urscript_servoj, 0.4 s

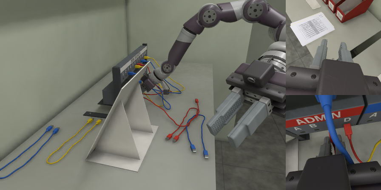R joints -3 59 27 66 7 -18 -5, 672 -166 88, 71 0 -71, 1 -100 1, 14. L joints 55 0 18 135 -9 -32 4, 320 526 364, 55 64 -53, 76 -65 -1, 29. Torso joints 788. Base. Camera 364 848 563, 24 -88 -41, -97 -26 -1
servoj([-0.0509, 1.0279, 0.4715, 1.1594, 0.1247, -0.3082, -0.0918]) # right
rq_move(218) # right
servoj([0.9597, 0.0040, 0.3173, 2.3576, -0.1571, -0.5525, 0.0738]) # left
rq_move(177) # left
set_torso([0.788])
set_base([0.000, 0.000, 0.0000])

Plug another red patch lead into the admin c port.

servoj([-0.0495, 1.0704, 0.4405, 1.1094, 0.1317, -0.2701, -0.1022]) # right
rq_move(255) # right
servoj([0.9545, 0.0069, 0.3178, 2.3543, -0.1475, -0.5512, 0.0675]) # left
set_base([0.000, 0.000, 0.0001])
